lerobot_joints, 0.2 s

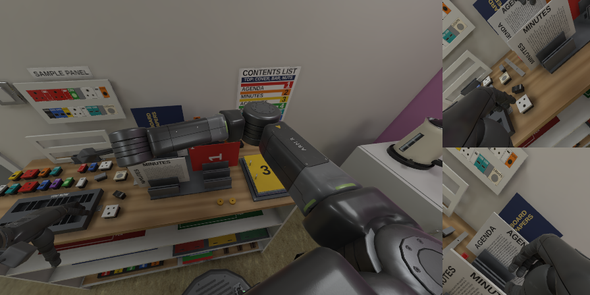R joints 91 11 -87 102 37 -100 92, 511 29 220, 28 -7 -96, 95 -12 29, 14, tips 15 32 124, 21 61 126, 4 61 125, -12 61 122, -27 63 109. L joints 71 84 -74 137 63 -59 40, 360 270 142, 0 0 -100, -94 34 0, 96, tips 15 12 123, 21 -106 124, 4 -106 125, -13 -107 122, -28 -104 102. Torso joints 331. Base. Camera 76 -31 579, 67 -31 -67, -41 -91 1
{"right_j1.pos": 90.9, "right_j2.pos": 11.0, "right_j3.pos": -87.1, "right_j4.pos": 102.3, "right_j5.pos": 36.7, "right_j6.pos": -99.7, "right_j7.pos": 91.8, "right_grip.pos": 14, "right_thumb_x.pos": 15.0, "right_thumb_y.pos": 32.3, "right_thumb_z.pos": 124.1, "right_index_x.pos": 21.1, "right_index_y.pos": 60.7, "right_index_z.pos": 125.7, "right_middle_x.pos": 4.1, "right_middle_y.pos": 61.2, "right_middle_z.pos": 125.0, "right_ring_x.pos": -12.1, "right_ring_y.pos": 61.0, "right_ring_z.pos": 121.7, "right_little_x.pos": -27.1, "right_little_y.pos": 63.0, "right_little_z.pos": 109.4, "left_j1.pos": 70.7, "left_j2.pos": 83.6, "left_j3.pos": -74.2, "left_j4.pos": 136.9, "left_j5.pos": 62.6, "left_j6.pos": -58.5, "left_j7.pos": 39.8, "left_grip.pos": 100, "left_thumb_x.pos": 15.1, "left_thumb_y.pos": 12.0, "left_thumb_z.pos": 123.1, "left_index_x.pos": 21.1, "left_index_y.pos": -105.7, "left_index_z.pos": 124.2, "left_middle_x.pos": 4.0, "left_middle_y.pos": -106.2, "left_middle_z.pos": 125.3, "left_ring_x.pos": -12.5, "left_ring_y.pos": -106.9, "left_ring_z.pos": 121.5, "left_little_x.pos": -28.1, "left_little_y.pos": -104.4, "left_little_z.pos": 102.2, "t1.pos": 330.9, "forward.pos": 0.0, "left.pos": 0.0, "turn_left.pos": 0.0}

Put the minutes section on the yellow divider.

{"right_j1.pos": 90.2, "right_j2.pos": 9.9, "right_j3.pos": -88.4, "right_j4.pos": 101.4, "right_j5.pos": 35.0, "right_j6.pos": -99.0, "right_j7.pos": 91.9, "right_grip.pos": 14, "right_thumb_x.pos": 15.0, "right_thumb_y.pos": 32.3, "right_thumb_z.pos": 124.1, "right_index_x.pos": 21.2, "right_index_y.pos": 60.5, "right_index_z.pos": 125.7, "right_middle_x.pos": 4.1, "right_middle_y.pos": 61.3, "right_middle_z.pos": 125.0, "right_ring_x.pos": -12.1, "right_ring_y.pos": 61.1, "right_ring_z.pos": 121.8, "right_little_x.pos": -27.0, "right_little_y.pos": 63.3, "right_little_z.pos": 109.4, "left_j1.pos": 70.8, "left_j2.pos": 83.6, "left_j3.pos": -74.1, "left_j4.pos": 137.0, "left_j5.pos": 62.7, "left_j6.pos": -58.6, "left_j7.pos": 39.9, "left_grip.pos": 100, "left_thumb_x.pos": 15.1, "left_thumb_y.pos": 12.0, "left_thumb_z.pos": 123.1, "left_index_x.pos": 21.1, "left_index_y.pos": -105.7, "left_index_z.pos": 124.2, "left_middle_x.pos": 4.0, "left_middle_y.pos": -106.2, "left_middle_z.pos": 125.3, "left_ring_x.pos": -12.5, "left_ring_y.pos": -106.9, "left_ring_z.pos": 121.5, "left_little_x.pos": -28.1, "left_little_y.pos": -104.4, "left_little_z.pos": 102.2, "t1.pos": 330.7, "forward.pos": 0.0, "left.pos": -0.1, "turn_left.pos": 0.0}
